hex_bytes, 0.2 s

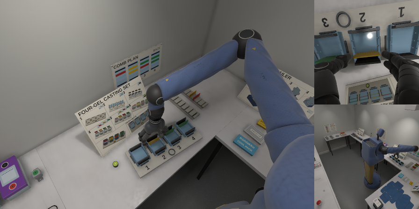R 27 936 530, 0 100 -1, -92 -1 -40, 89, tips 0 -54 176, 15 52 179, -15 63 178. Base. Camera 1001, 4 77 64, 100 -5 0

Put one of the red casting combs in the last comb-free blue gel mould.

8068097DF8008008006848008008008007F87F48007CA801800800800
